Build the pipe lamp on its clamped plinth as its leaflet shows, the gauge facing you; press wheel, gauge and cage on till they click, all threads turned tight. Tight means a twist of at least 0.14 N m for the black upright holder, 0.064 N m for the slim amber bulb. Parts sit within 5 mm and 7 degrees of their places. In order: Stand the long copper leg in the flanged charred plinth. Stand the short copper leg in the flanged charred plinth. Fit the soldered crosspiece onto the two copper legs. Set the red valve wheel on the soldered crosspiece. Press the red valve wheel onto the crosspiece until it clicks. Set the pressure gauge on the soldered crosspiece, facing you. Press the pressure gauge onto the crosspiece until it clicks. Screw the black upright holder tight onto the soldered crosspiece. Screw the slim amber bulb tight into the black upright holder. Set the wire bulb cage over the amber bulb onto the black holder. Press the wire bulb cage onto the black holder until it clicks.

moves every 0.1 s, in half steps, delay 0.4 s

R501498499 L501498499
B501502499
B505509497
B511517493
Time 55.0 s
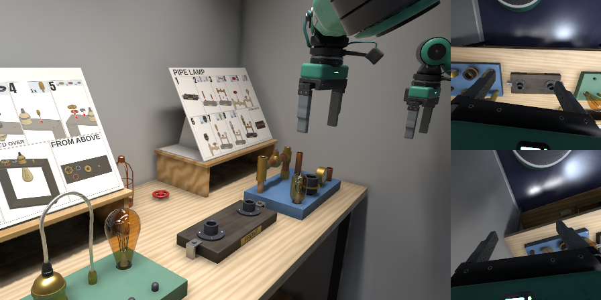C515 R634547480501600499430500429110e717518450 L552535430500600500430500429110e537478337

B516525490
B521533487
B525540484
B529545482
B532550481
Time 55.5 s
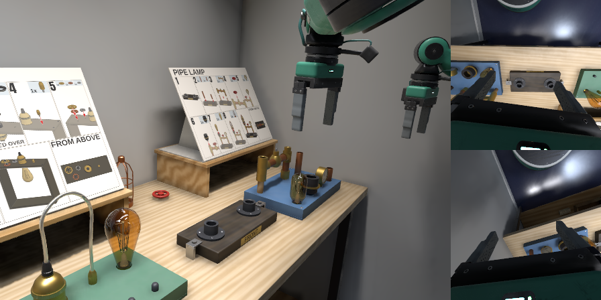C515 R629547480501600499428500430110e710518447 L546535430500600500428500430110e528478338

B535554479
B536556477
B536556477
B536556478
B536555479
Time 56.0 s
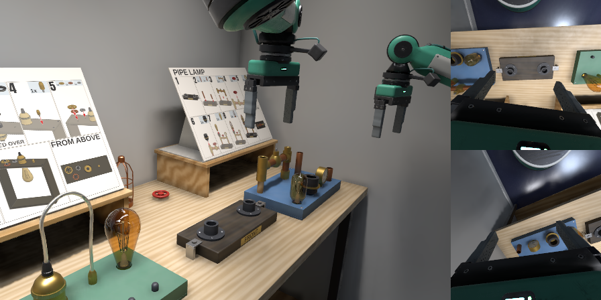C515 R607547476501600499424500435110e687518438 L521535433500600500424500436110e497478343

B534552479
B530548481
B527542483
B523536486
B518529489
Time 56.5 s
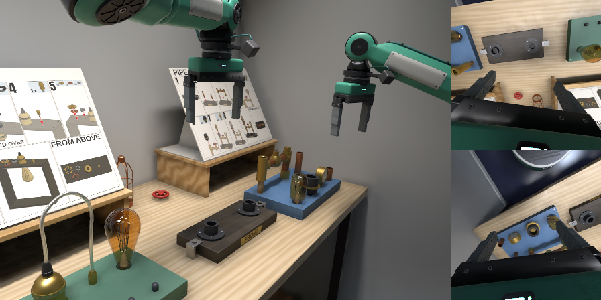C515 R581547475501600499418500442110e658518430 L491535439501600500418500442110e461478351

B513522491
B508513494
B503505498
hold
hold
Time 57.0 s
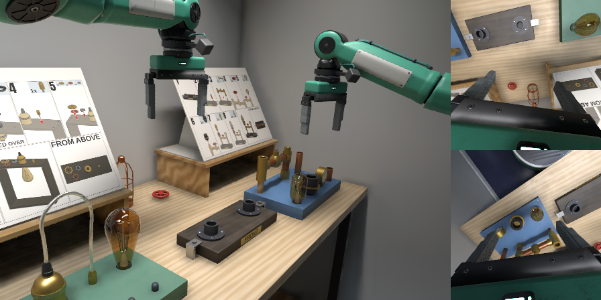C515 R565547475501600499416501446110e640518426 L474536444501600500416501446110e439478357

hold
hold
hold
hold
hold
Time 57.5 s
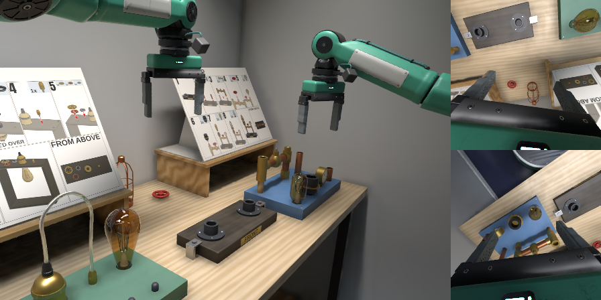C515 R565547475501600499415500447110e639518426 L474535444500600500415500447110e438478358

hold
R503504499 L501504498
R501518498e496518502 L501518498e501518503
R501534498e496536502 L501534498e501536503
R501544498e497544501 L501544498e502546504
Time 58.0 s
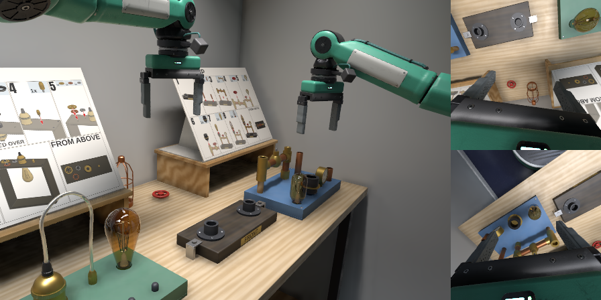C515 R565547475501600499415500447110e639518426 L473535444500600500415500447110e438478358

R500546500e499542502 L503546499e503544502
R501542498e498540503 L503542499e501542503
R504528498e497540505 L501528498e498538503
R501512498 L501510498
R501500498
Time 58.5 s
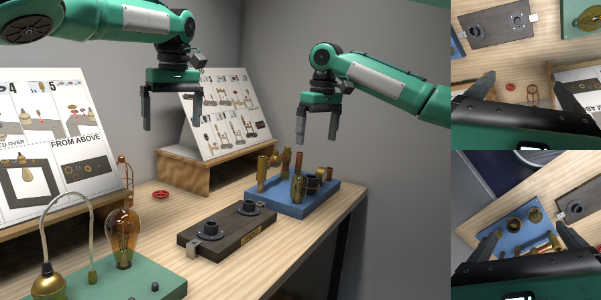C515 R565557475501600499415500447110e639527426 L473545444500600500415500447110e438487358

hold
hold
hold
R502500513500500500460 L497508510503500502475
R503498532 L493520524509502505500
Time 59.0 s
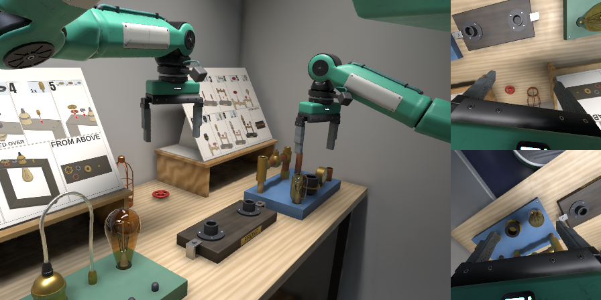C515 R565560475501600499415500447110e639532426 L473549444500600500415500447110e438492358

R506494563 L488540546516502509500
R509492590 L478558566522504515500
R509492613 L475574585529504519500
R511490626 L470582598533504519500
R513492631502500501500 L468586601535506520500e542530540
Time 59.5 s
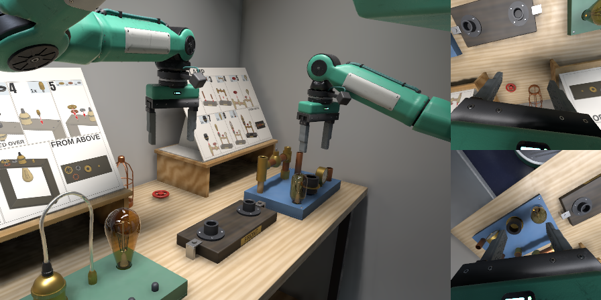C515 R565560482501600499415500447070e637531431 L471554450497600506415501447085e440494359

R511502630 L469584600536506521500e547530543
R509522625 L470580593535506520500e556532543
R510544616 L474576582534506517500e562530545
R507572589 L479564564527504513500e559524543
R504590558503500502500 L487554543517502510500
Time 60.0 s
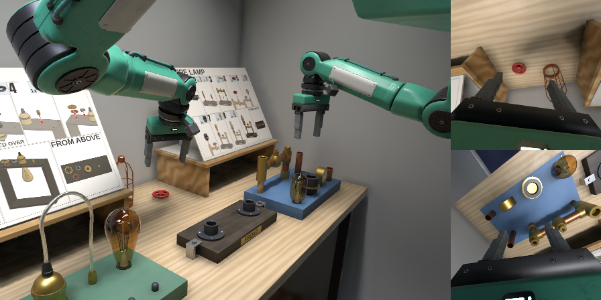C515 R568559513501600499415500447070e632524447 L464575473482593531413500451085e448500367

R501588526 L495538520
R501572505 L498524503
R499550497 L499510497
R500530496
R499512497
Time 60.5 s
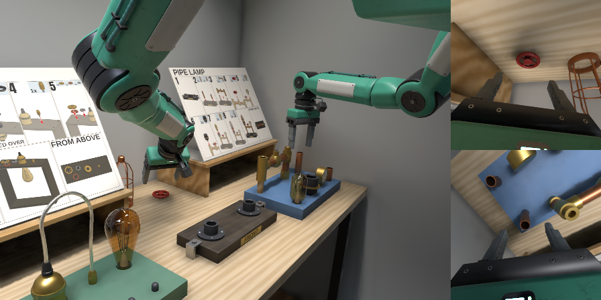C515 R569579539500600499415499447070e621515462 L458594491473582551411499454085e464508379

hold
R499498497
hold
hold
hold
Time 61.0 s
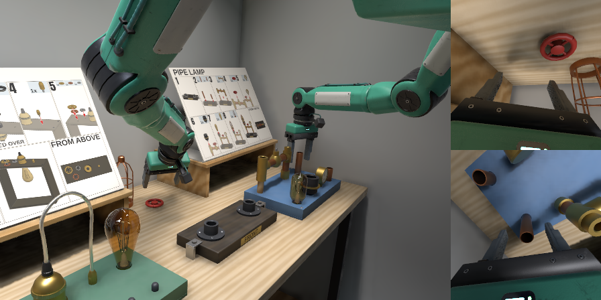C515 R569587539500600500415500447070e619515461 L458596491473581552411500454085e465508380

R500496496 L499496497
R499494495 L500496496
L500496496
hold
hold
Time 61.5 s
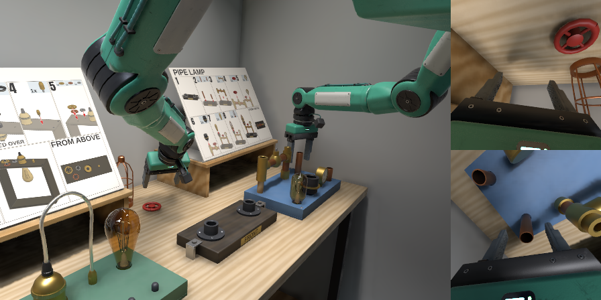C515 R569587538500600500415500447070e619515461 L458596491473581552411500454085e465508380

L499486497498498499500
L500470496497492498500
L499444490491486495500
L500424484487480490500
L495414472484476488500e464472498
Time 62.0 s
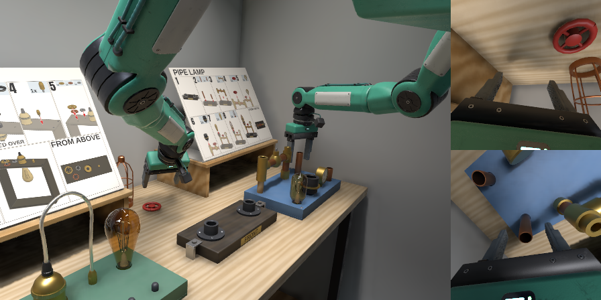C515 R569587538500600500415500447070e620515461 L458595491473581551411500454085e465508379

L497422457484474488500e463474493
L492452440484476488500
L491490431486478488500
L491538431486476485500
L494576441484474484500
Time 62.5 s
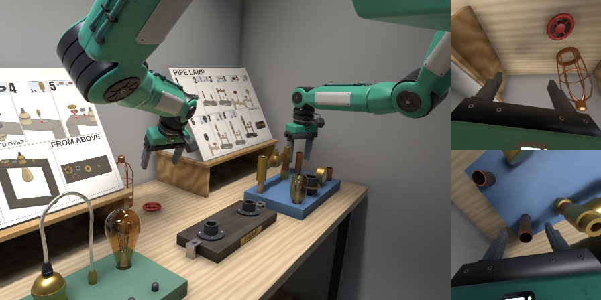C515 R569587538500600500415500447070e620515461 L457578487471588538420500440085e458504377

L498598460484472484500
L502600476488474484500
L502586488493482489500
L501564494496492495500e536506534
L500542496
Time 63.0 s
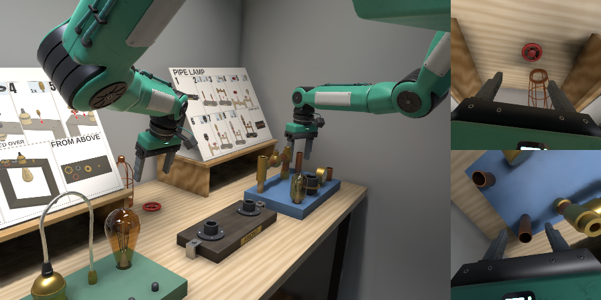C515 R569587538500600500415500447070e620516461 L456588470478596517439500421085e458507372

L499524497
L502510497
L501500498
L499498497500498500500
hold
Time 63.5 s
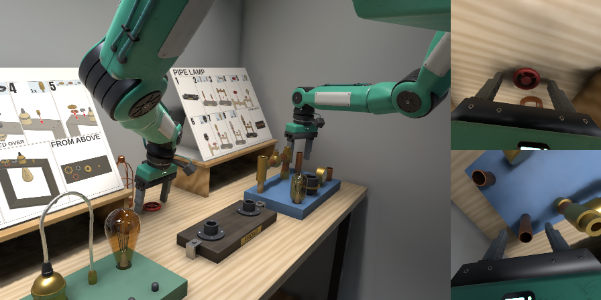C515 R569587538500600500415500447070e620515461 L456604468482598511445499416085e465510377

R501498498500500500460 L501496498500500500460
R501498498500500500460 L501496498500502500460
R499498497500500500460 L501498498500502500460
R499498497500500500462 L499498497500500500460
R501496498 L501498498500498500490
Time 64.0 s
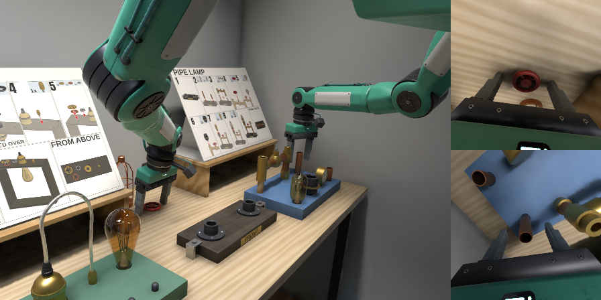C515 R569587538500600500415500447069e620516461 L456605468482598511446500416085e466510378

R501488498 L501498498500500500490
R501478498 L501498498500502500490
R502466497 L499494497503500499500
R500458496 L499490497
R499462497 L500488496
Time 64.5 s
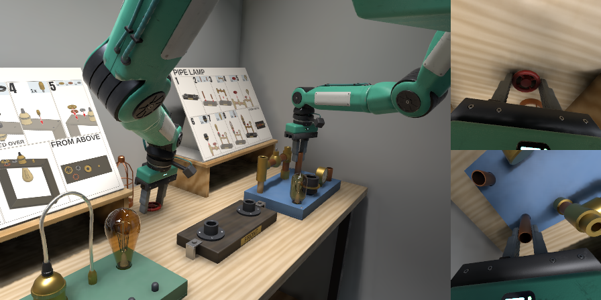C515 R569587538500600500415500447021e619515461 L456605468482598511446499416050e466510378

R501472498 L502486497
L501486498
R501494498 L500488500
hold
hold
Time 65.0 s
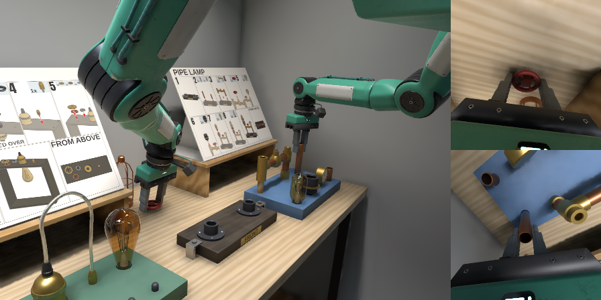C515 R569578538500600500415500447021e622515461 L456603468483598512446500416050e465510377

hold
R501492498 L502494497
R501480498e495480504 L502480497e504480509
R499464497e494462503 L499464497e504462509
R500450496e495454504 L499450497500500500500e502454508
R500446496e495456504 L500448496e501456505
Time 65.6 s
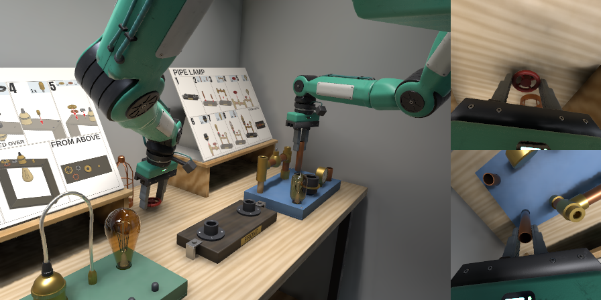C515 R569577538500600500415500447021e622515462 L456602469483598512446500416050e464510376

R501450498e495456504 L499450497e501456505
R501458498e493456505 L501458498e504458509
R501470498e492458502 L501470498e511460513
Re492474502 Le512476511
hold
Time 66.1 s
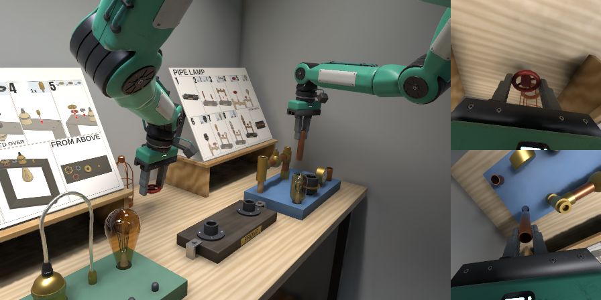C515 R569566538500600500415500447021e622507462 L456591468483598511446500416050e463501376

hold
hold
hold
hold
R499496497e512486519
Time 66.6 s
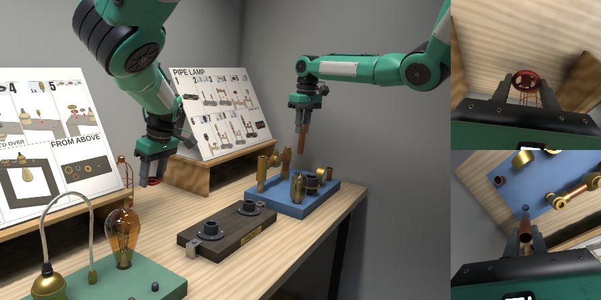C515 R569562538500600500415500447021e622499461 L456586468483598511446500416050e464494377

Re528474532
Re529468535
Re527466534
Re524466534
R499494497e520464534
Re516462532
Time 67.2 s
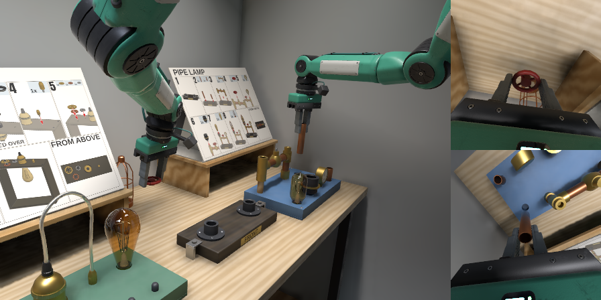C515 R569562538500600500415500447021e626497464 L456586468483598511446500416050e464494376

Re513462533
Re510462531
R500486496 L504490493500502500500
R499472493 L506480485500504500500
R494452478e517486507 L516472463500510500500
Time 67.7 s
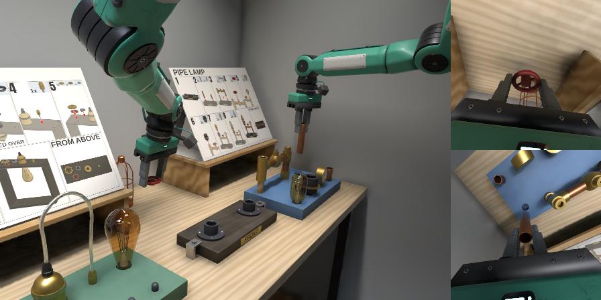C515 R569561538500600500415500447021e635486475 L456586468483598511446500416050e464494376

R485434457 L526462441500518500500
R475438426 L535456419500524500500
R464454397 L539452403500526500500
R456474383 L536452392500528500500e446482405
R452494378 L529454388498530499500e447470408
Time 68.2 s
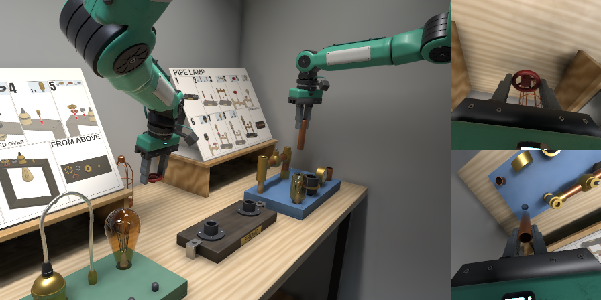C515 R569556537500600500415500447021e639482477 L458583465483598512442500418050e461494371

R448508378 L519456386498530499500e450464407
R447512380 L510456386498530499500e452456403
R443514382e469528482 L499456384498530499500e454444403
R439512385e459524483 L489454386498530499500
R435514387e448532477 L481460392498528499500
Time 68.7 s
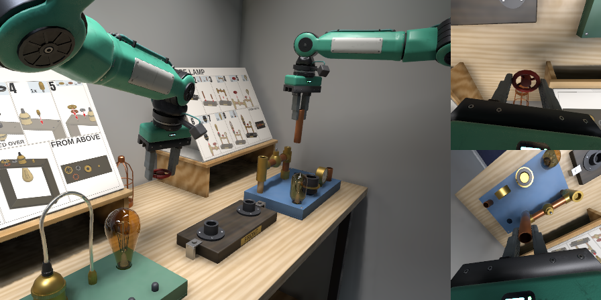C515 R557547507500600500415500447021e643487472 L468569436486598517422500438050e444488339

R432514390 L477466404500524500500
R427512394501500503500 L478476421500520500500
R423514396 L481482436500518500500
R421516400 L488492456498512499500
R419514403 L494498474498506499500
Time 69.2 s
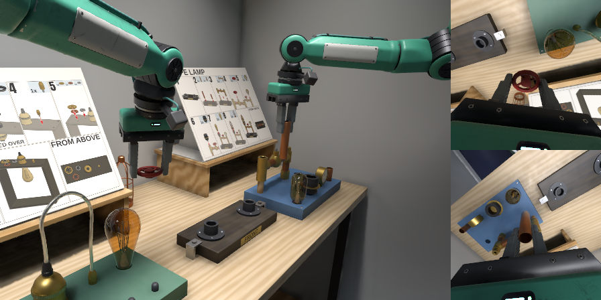C515 R541551475500600500415500447021e631496466 L465557406492598519408500461050e433471313

R416516406e408516459 L498500487
R415522410
R420530418
R428536424
R447542444e441510446
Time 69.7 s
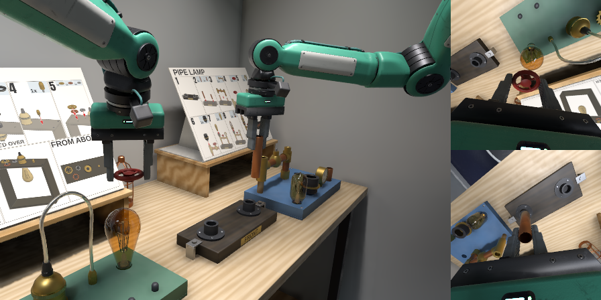C515 R521555450500600501415500447021e614503456 L461555393494598520404500472050e431462305

R467546465e463510456
R487540483
R499528495
R504514500
hold
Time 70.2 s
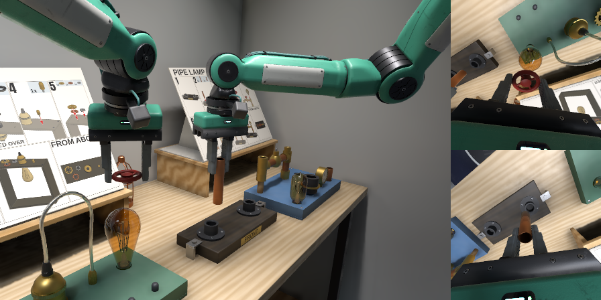C515 R500564429500600501415500447021e592506442 L461555393494598519404500472050e431462305

R503498499
hold
hold
hold
hold
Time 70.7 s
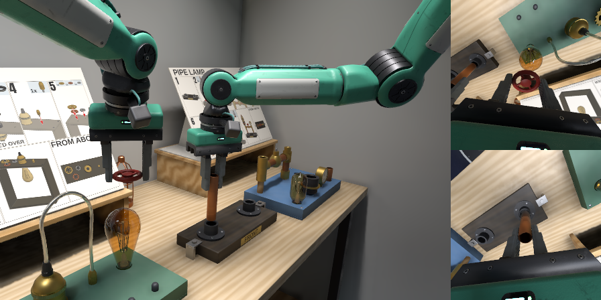C515 R498571427499600501415500447021e590507438 L461555393494598520404500472050e431462305

R506498501 L506498501
hold
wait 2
R502500501
R501504503
R502506504
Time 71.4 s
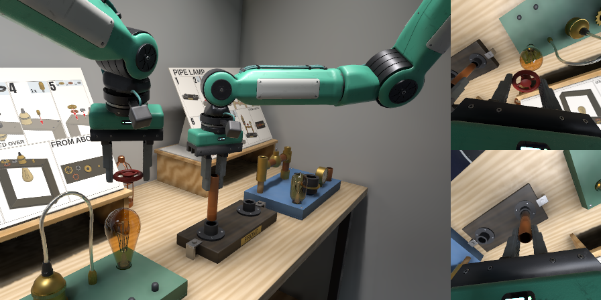C515 R498572427499600501415500447021e591507438 L462555393494598520404500472050e431462305

R503508502
R503508499 L503498499
R503508499
R503508499
R503508499
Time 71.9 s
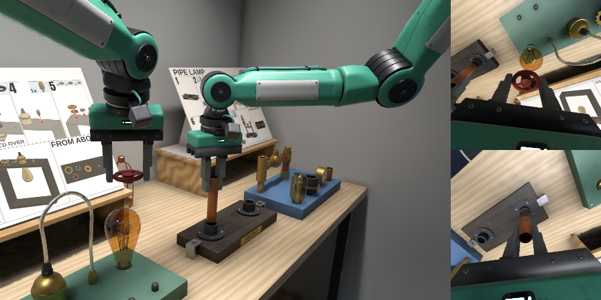C515 R498573428499600501415500447021e590507438 L462555393494598520404500472050e431462305

R503510499
R503510499
R503508499
R503508499
R503508499
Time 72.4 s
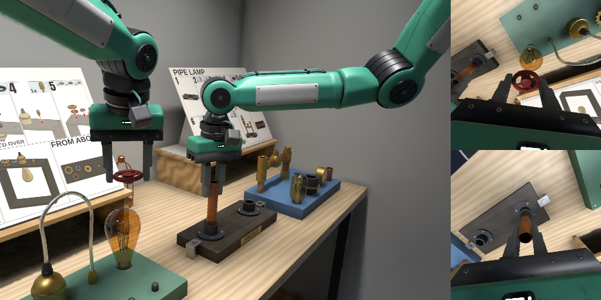C515 R498576428499600501415500447021e590507437 L462555393494598520404500472050e431462305

R503508499
R503508499
hold
R503500499
hold
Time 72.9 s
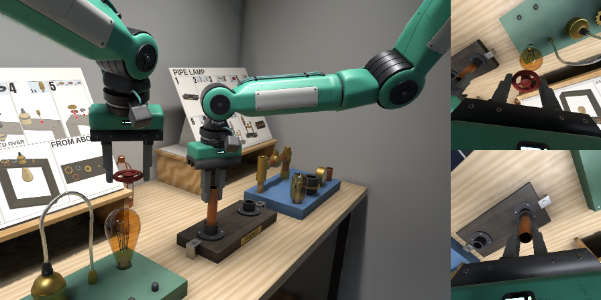C515 R498579428499600501415500447021e590508436 L462555393494598519404500472050e431462305

hold
R503500499500500500525
R503498499
R503484499
R503468502 L503498499
R509446508
R521432516e518492533
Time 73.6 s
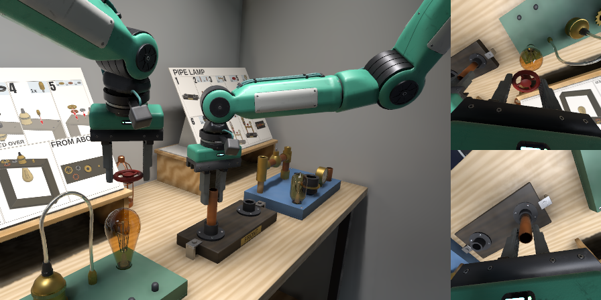C515 R498580428499600501415500447036e590508436 L462555393494598520404500472050e431462305

R545436542
R571452570
R588470587
R596484594
R598494595e589480551
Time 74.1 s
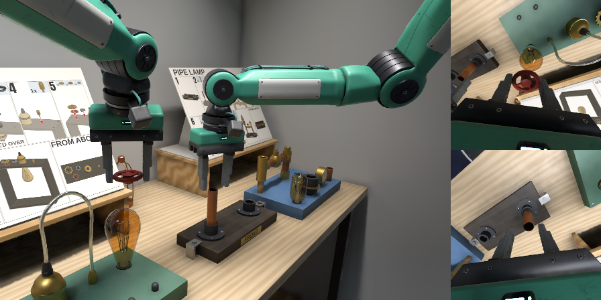C515 R500570430499600501415500447046e593507440 L461555393494598520404500472050e431462305

R596500594501500498500
R595502596
R596502594
R596502594
R596502594
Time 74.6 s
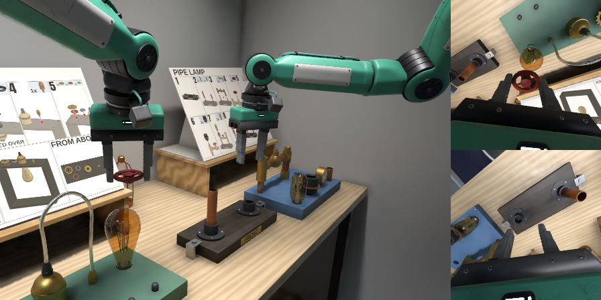C515 R522562452499600501415499447046e616504454 L462555393494598520404500472050e431462305

R596502594e571462529
R596502594
R596502594
R596504594
R594510593
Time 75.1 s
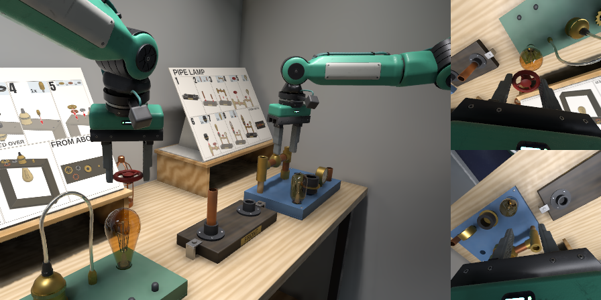C515 R548563479499600501415500447046e639497463 L462555393494598520404500472050e431462305

R593518592
R588538587
R580558578501500498500
R561580558
R540592539
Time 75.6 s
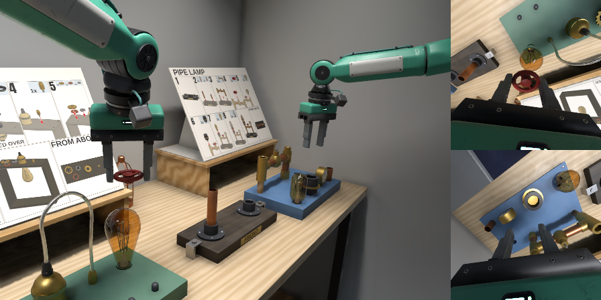C515 R576565508499600501415500447046e658486468 L462555393494598520404500472050e431462305

R520586518e453524498
R506570506
R501548498
R500528496500500500500
R499512497
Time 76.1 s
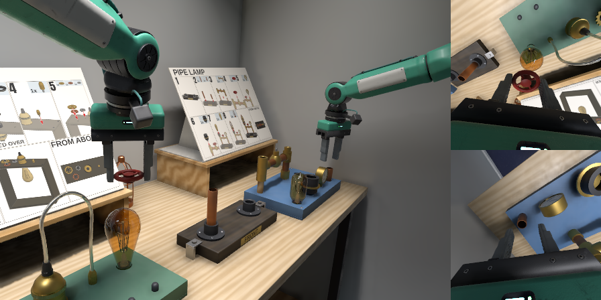C515 R593585525500600500415500447046e652489467 L462555393494598519404500472050e431462305

hold
hold
hold
hold
hold
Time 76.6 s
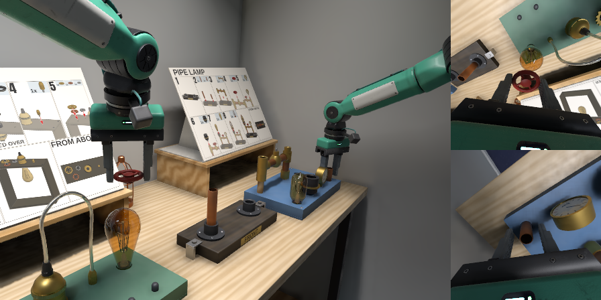C515 R594595525500600500415500447046e647491466 L462555393494598519404500472050e431462305

R498498499
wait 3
R501498498500500500460
R501498498500500500460
R501498498500500500460
R501496498500500500477
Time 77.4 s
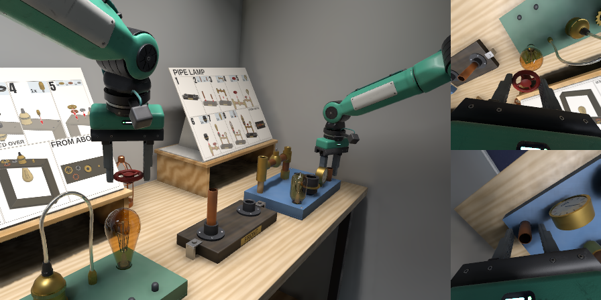C515 R593595525500600500415500447046e647492466 L462555393494598519404500472050e431462305

R501484498
R501468498
R502442497
R502414497
R495392493
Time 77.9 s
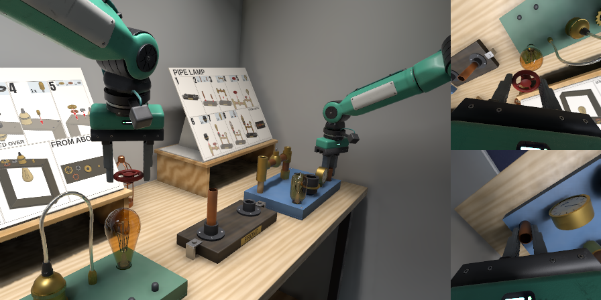C515 R593595525500600500415500447021e647491466 L462555393494598519404500472050e431462305

R486382485
R467390465e528466516
R444410445
R423442429
R410472416
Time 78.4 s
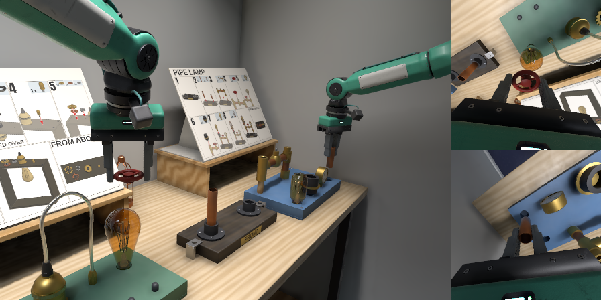C515 R592573524500600501415500447021e657485468 L462555393494598519404500472050e431462305

R405496412
R405510412
R407516413
R408520411
R407520413e424536484
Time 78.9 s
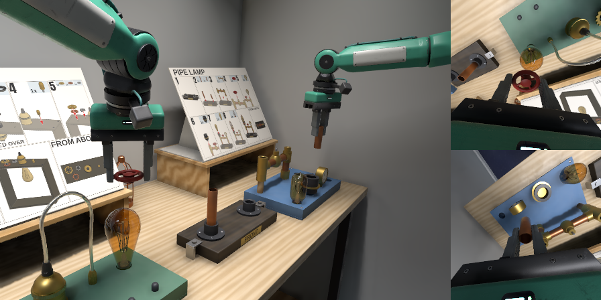C515 R573557507500600500415501447021e658483470 L462555393494598519404500472050e431462305

R407522413
R406524414
R412530416
R420538422
R430544433
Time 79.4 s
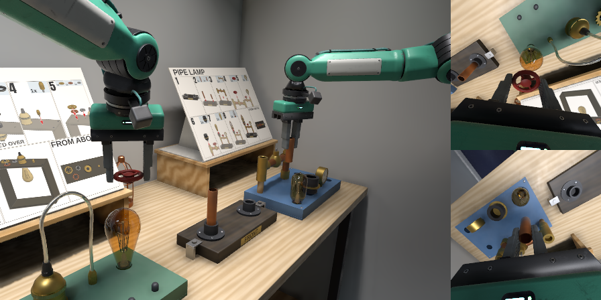C515 R547562483501600500415501447021e639494466 L462555393494598519404500472050e431462305

R452548452
R471548470
R489538487e478504490
R498524496
R502510501
